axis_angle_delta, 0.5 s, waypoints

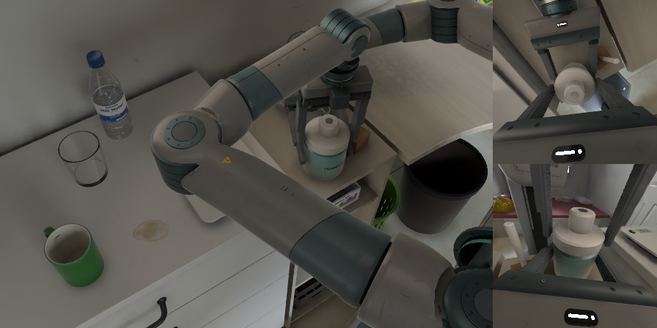R 469 -48 801, -74 57 -34, 61 79 0, 93. L 476 -54 855, 0 0 -100, -63 -78 0, 104. Base. Camera 119 554 1661, 43 -43 -79, -73 -68 -2

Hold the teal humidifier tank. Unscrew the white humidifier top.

right position: 0.0 0.0 0.0; rotation: -0.49 -0.86 0.11 0.1; gripper: 8.3
left position: 0.0 0.0 0.0; rotation: 0.00 0.00 -1.00 42.2
base: 0.0 0.0 0.0
